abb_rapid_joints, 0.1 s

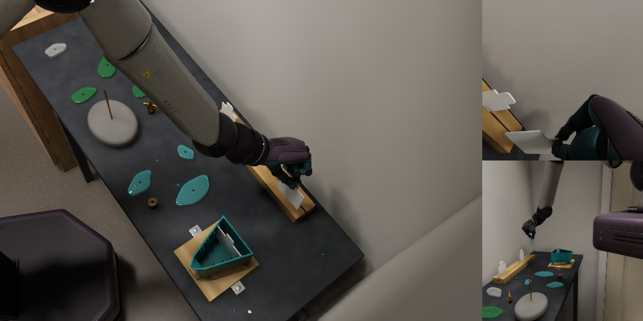R joints -2 59 -10 92 -4 -25 -29, 701 -78 958, 34 -45 -83, 90 42 14, 0, tips 15 39 125, 17 52 126, 7 45 65, -10 41 59, -22 41 53. Torso joints 825. Camera 431 -427 1774, 19 44 -88, 97 -20 10
MoveAbsJ [-2.1,58.6,-10.1,91.6,-3.5,-24.5,-29.2], vmax, fine, tool0;
g_MoveTo 0.0;
Set_thumb [14.9,38.9,124.7];
Set_index [16.5,51.6,125.7];
Set_middle [6.7,44.8,65.0];
Set_ring [-9.7,41.1,58.6];
Set_little [-21.7,40.9,53.1];
Set_torso [824.7];

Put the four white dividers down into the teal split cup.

MoveAbsJ [3.8,50.1,-7.9,103.6,-10.7,-28.4,-27.7], vmax, fine, tool0;
Set_thumb [15.9,49.0,121.8];
Set_index [17.5,44.8,123.7];
Set_middle [6.7,44.8,64.9];
Set_ring [-9.8,40.4,58.8];
Set_little [-21.4,40.9,53.0];
